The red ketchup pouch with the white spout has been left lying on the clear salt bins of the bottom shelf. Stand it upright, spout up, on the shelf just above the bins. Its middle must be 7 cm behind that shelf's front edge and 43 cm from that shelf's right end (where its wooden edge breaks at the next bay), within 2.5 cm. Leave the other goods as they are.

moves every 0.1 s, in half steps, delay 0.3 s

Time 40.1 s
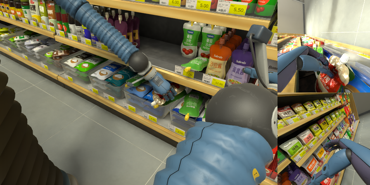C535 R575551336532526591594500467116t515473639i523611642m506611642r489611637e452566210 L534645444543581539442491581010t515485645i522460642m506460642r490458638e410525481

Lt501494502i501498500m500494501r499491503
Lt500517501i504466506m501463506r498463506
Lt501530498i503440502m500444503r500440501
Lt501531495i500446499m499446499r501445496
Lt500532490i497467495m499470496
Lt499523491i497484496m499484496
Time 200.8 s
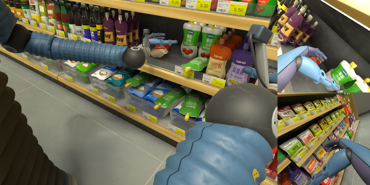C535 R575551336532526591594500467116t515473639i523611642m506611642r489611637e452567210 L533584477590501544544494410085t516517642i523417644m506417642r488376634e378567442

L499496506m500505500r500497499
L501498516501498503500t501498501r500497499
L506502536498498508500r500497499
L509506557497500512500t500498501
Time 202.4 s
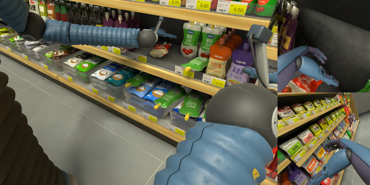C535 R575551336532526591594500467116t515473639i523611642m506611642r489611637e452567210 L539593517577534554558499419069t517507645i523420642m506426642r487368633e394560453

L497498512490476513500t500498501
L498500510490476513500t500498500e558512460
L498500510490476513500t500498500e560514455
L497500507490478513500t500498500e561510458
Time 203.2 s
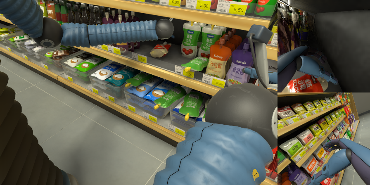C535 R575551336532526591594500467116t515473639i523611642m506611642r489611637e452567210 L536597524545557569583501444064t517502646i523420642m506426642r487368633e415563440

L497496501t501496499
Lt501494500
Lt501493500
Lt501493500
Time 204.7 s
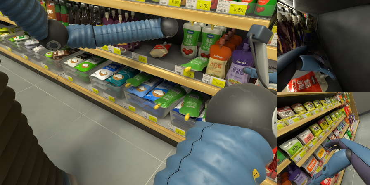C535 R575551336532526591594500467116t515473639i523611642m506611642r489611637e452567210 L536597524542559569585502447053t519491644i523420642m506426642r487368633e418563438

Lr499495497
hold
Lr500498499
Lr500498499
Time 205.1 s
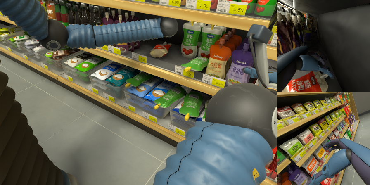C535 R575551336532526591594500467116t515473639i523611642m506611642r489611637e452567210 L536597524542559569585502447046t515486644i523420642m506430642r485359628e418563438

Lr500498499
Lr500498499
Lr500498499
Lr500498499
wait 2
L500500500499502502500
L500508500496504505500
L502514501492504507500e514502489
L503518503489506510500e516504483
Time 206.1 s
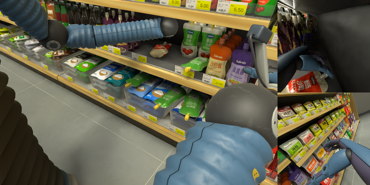C535 R575551336532526591594500467116t515473639i523611642m506611642r489611637e452567210 L536598524542559569585502447046t515486644i523420642m506430642r485353625e418563438

L503518503489508510500e516502483
L501516503490506508500e516502485
L502514501491506509500e518502484
L502514501492506507500e518502484
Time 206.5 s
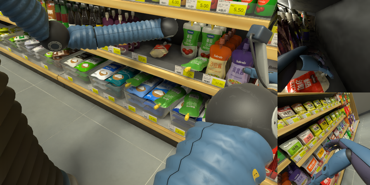C535 R575551336532526591594500467116t515473639i523611642m506611642r489611637e452567210 L536603525541567562582504443046t515486644i523420642m506430642r485353625e419564436

L502508501493504506500e516502483
L500506500496504505500e516502485
L498502499498502504500
hold
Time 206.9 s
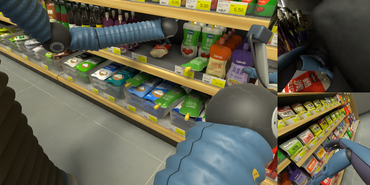C535 R575551336532526591594500467116t515473639i523611642m506611642r489611637e452566210 L537606525539573556579504439046t515486644i523420642m506430642r485353625e422565433

hold
hold
hold
hold
hold
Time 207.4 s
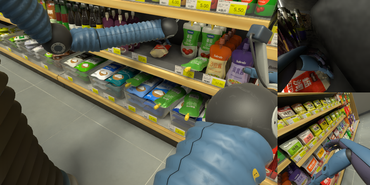C535 R575551336532526591594500467116t515473639i523611642m506611642r489611637e452566210 L537607525538574555579505439046t515486644i523420642m506430642r485353625e423565432

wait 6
L498498499
hold
L499498497
hold
hold
hold
hold
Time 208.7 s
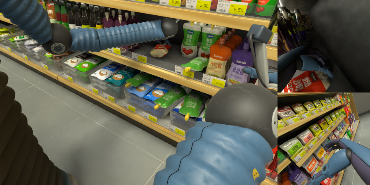C535 R575551336532526591594500467116t515473639i523611642m506611642r489611637e452566210 L537608525538574555579505439046t515486644i523420642m506430642r485353625e423565432

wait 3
Lt499489500m500504501
hold
Lt499489500m500504501
Lt500492500m500504501
Lm500504501
Lm500504501
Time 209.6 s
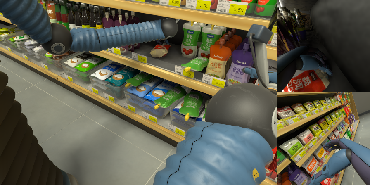C535 R575551336532526591594500467116t515473639i523611642m506611642r489611637e452566210 L537608525538574555579505439034t515476644i523420642m506434643r485353625e423565432

Lm500504501
Lm500505500
hold
hold
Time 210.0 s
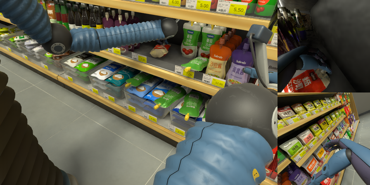C535 R575551336532526591594500467116t515473639i523611642m506611642r489611637e452566210 L537608525538574556579505439028t515472644i523420642m506438645r485353625e423565432

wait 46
L501496498
hold
hold
Lm500502500
Lm500503500
hold
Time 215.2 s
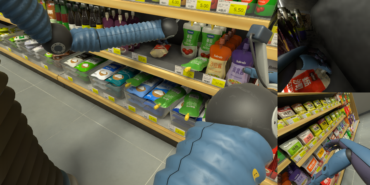C535 R575551336532526591594500467116t515473639i523611642m506611642r489611637e452566210 L537608525538574556579505439026t515471644i523420642m507441645r485353625e423565432

Lm500505498
Lm499508497
Lm499507497
hold
Lm500504498
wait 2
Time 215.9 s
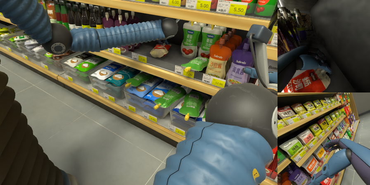C535 R575551336532526591594500467116t515473639i523611642m506611642r489611637e452566210 L537608525538574555579505439023t515471644i523420642m506447643r485353625e423565432

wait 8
Lt500496499m500506497
Lt500492499
Lm500505498
Lm500503499
hold
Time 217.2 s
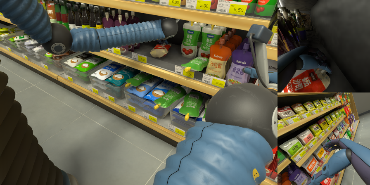C535 R575551336532526591594500467116t515473639i523611642m506611642r489611637e452566210 L537608525538574555579505439018t516469644i523420642m506451641r485353625e423565432

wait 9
Lt500490500i500506500m499507496
Li502504502
Li502506500
Li502507499
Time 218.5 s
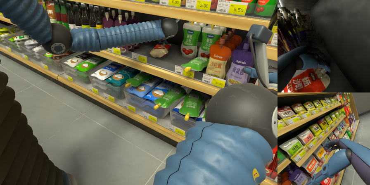C535 R575551336532526591594500467116t515473639i523611642m506611642r489611637e452566210 L537608525538574555579505439016t516466644i523420642m506451641r485353625e423565432

Lt500492499i501508499
Li501506500
Li500506500
Li499506499
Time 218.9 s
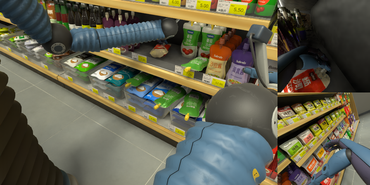C535 R575551336532526591594500467116t515473639i523611642m506611642r489611637e452566210 L537608525538574555579505439009t517464644i525429642m506451641r485353625e423565432

Li499507499
Li499506499
Li499506499
Li499506498
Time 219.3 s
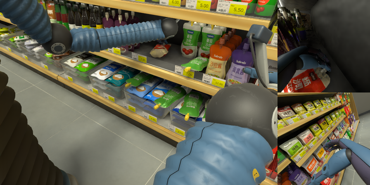C535 R575551336532526591594500467116t515473639i523611642m506611642r489611637e452566210 L537608525538574555579505439005t517464644i525437642m506451641r485353625e423565432

Li499506498
Li499506499
Li499505499
Li499505499
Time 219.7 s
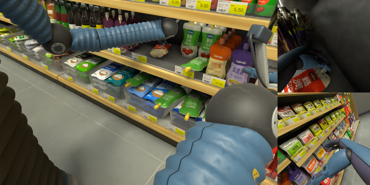C535 R575551336532526591594500467116t515473639i523611642m506611642r489611637e452566210 L537608525538574555579505439000t517463644i524445640m506451641r485353625e423565432

Li499506498
Lm500507496
Li498506498
Li498506498m500507496
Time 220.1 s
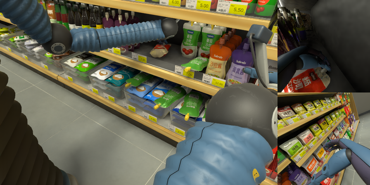C535 R575551336532526591594500467116t515473639i523611642m506611642r489611637e452566210 L537608525538574555579505439000t517463644i523450639m505451641r485353625e423565432

Li498506497
Li499506497
L499492497
L497488497502500496500
L496484494505500494500m500507496
L496478494509500491500
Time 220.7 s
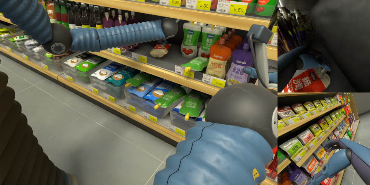C535 R575551336532526591594500467116t515473639i523611642m506611642r489611637e452566210 L537608525538574555579505439000t518464644i522452639m506452641r485353625e423565432

L497474492511498490500
L497472492511498490500
L497476492510500492500
L499478493508500493500
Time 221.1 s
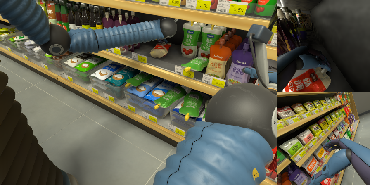C535 R575551336532526591594500467116t515473639i523611642m506611642r489611637e452566210 L537604524542569559579504439000t518464644i523453639m506452641r485353625e420566431

L498484495507500494500
L499488497
hold
hold
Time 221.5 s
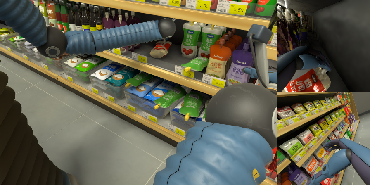C535 R575551336532526591594500467116t515473639i523611642m506611642r489611637e452566210 L537600523545563563580503440000t517465644i523453639m506452640r485353625e417568430

hold
hold
hold
hold
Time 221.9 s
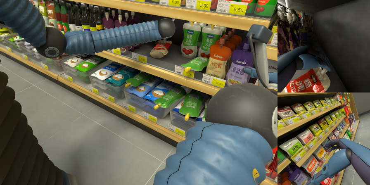C535 R575551336532526591594500467116t515473639i523611642m506611642r489611637e452566210 L537600523546562564580503440000t518465644i523453639m506452641r485353625e417568430

hold
hold
hold
hold
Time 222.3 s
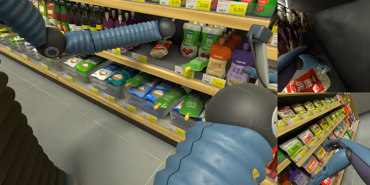C535 R575551336532526591594500467116t515473639i523611642m506611642r489611637e452566210 L537600523546562564580503440000t518465644i523453639m506452641r485353625e417568430

hold
hold
hold
hold
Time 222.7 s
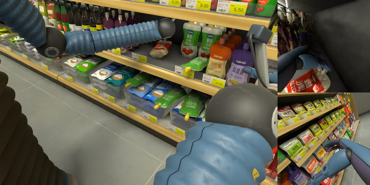C535 R575551336532526591594500467116t515473639i523611642m506611642r489611637e452566210 L537600523546562564580503440000t518465644i523453639m506452640r485353625e417568430

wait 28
L498490495503500497500
L497484492507500494500
L496478489514500489500
L496472485521500483500
L496466480524500480500
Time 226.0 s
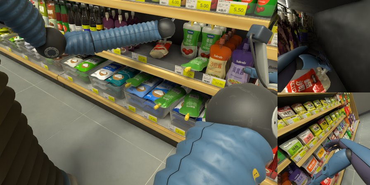C535 R575551336532526591594500467116t515473639i523611642m506611642r489611637e452566210 L536599523547559565580503440000t518465644i523453639m506453640r485353625e416568430

L497464479527500479500m500506496e476508500
L495464478530502478500
L494464475530502478500
L493464473527502479500
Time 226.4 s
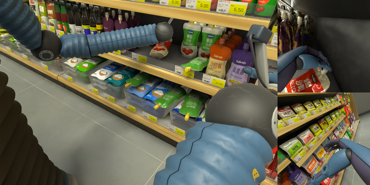C535 R575551336532526591594500467116t515473639i523611642m506611642r489611637e452567210 L536592520554541574580503440000t518465644i523453639m506453640r485353625e411570429

L491464472527500479500m499506496
L491464472528500478500
L490466469528502478500
L487466466527502479500m500507496
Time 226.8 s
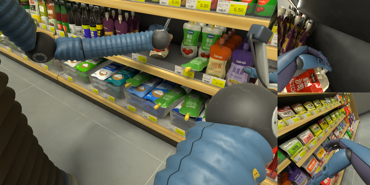C535 R575551336532526591594500467116t515473639i523611642m506611642r489611637e452567210 L535583514559514580580503440000t518465644i523453639m505453639r485353625e406572428

L484466462527500479500
L484466458528500478500e493500501
L482468457527500479500
L483470455524502482500
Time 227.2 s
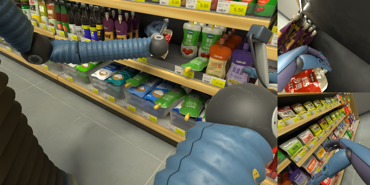C535 R575551336532526591594500467116t515473639i523611642m506611642r489611637e452567210 L533576507560492579580503440000t518466644i523453639m505453639r485353625e403573427

L481474454520502485500m500506496
L481476456517500486500
L482478459514500489500
L483482459512500492500
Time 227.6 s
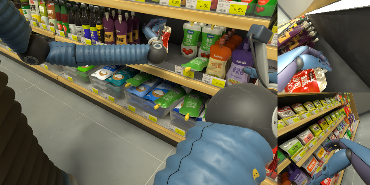C535 R575551336532526591594500467116t515473639i523611642m506611642r489611637e452567210 L529570498559471576580503440000t518466644i523453639m505454639r485353625e400574427

L484484462510500493500e491504496
L484486462e491504496
L485488465503500497500
L486490469503500497500
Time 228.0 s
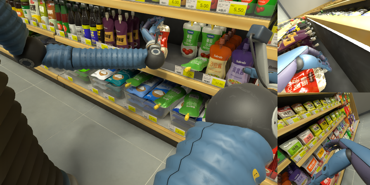C535 R575551336532526591594500467116t515473639i523611642m506611642r489611637e452567210 L525566488556460573580503440000t518466644i523453639m505454639r485353625e397575425

L487492470503500497500
L488494473
L489494475
L488494477503500499500
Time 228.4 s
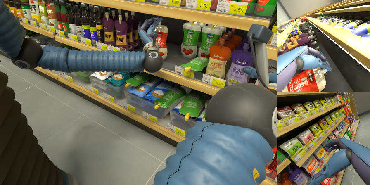C535 R575551336532526591594500467116t515473639i523611642m506611642r489611637e452567210 L523565482556458572580503440000t518466644i523453639m505454639r485353625e394576423

L490494478503500497500
L492496479m500507496
L493496481
hold
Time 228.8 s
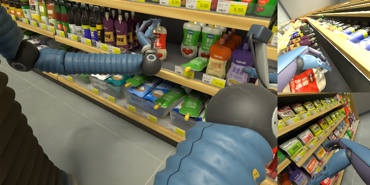C535 R575551336532526591594500467116t515473639i523611642m506611642r489611637e452567210 L520565477555457571580504440000t518466644i522454639m505454639r485353625e392577421

L497494497
Lm500506496
hold
hold
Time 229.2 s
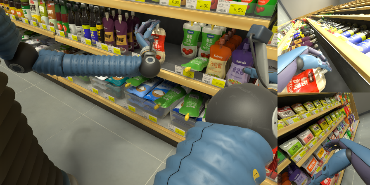C535 R575551336532526591594500467116t515473639i523611642m506611642r489611637e452567210 L520565475555457571580504440000t518466644i522454639m505454638r485353625e391578420

hold
hold
hold
hold
